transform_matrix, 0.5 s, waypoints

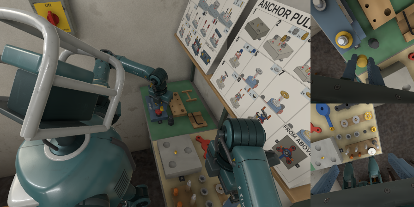R 383 -97 1122, 0 0 -100, 0 -100 0, 110. L 321 371 957, 9 9 -99, 74 -67 1, 24. Base. Camera 202 -268 1605, 9 72 -69, 99 -16 -3
right matrix: 1.000 -0.002 0.000 0.383 -0.002 -1.000 0.001 -0.097 0.000 -0.001 -1.000 1.122; gripper: 0.110
left matrix: 0.668 0.738 0.094 0.321 0.733 -0.674 0.092 0.371 0.132 0.008 -0.991 0.957; gripper: 0.024
base: 0.000 0.000 0.000

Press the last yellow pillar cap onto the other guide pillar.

left matrix: 0.668 0.739 0.089 0.293 0.733 -0.674 0.096 0.410 0.131 0.001 -0.991 0.991; gripper: 0.013
